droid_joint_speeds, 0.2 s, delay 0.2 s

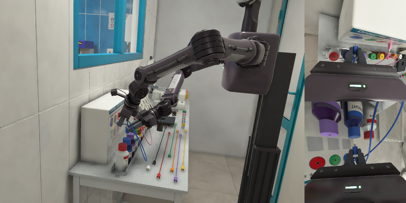R joints 68 4 -116 75 12 -38 89, 566 195 175, 72 55 -42, -61 79 -2, 14. L joints 95 52 -120 93 -32 0 -45, 605 215 207, 42 -33 -84, -1 -93 36, 14. Torso joints 864. Base. Camera 330 1217 555, 13 -97 -22, -99 -15 8

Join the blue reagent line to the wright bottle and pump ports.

[-0.07, -0.05, -0.04, -0.11, 0.07, 0.04, -0.03, 1.00, -0.02, -0.09, 0.03, -0.14, -0.01, 0.06, 0.00, 1.00, 0.000, 0.000, 0.000, 0.00]
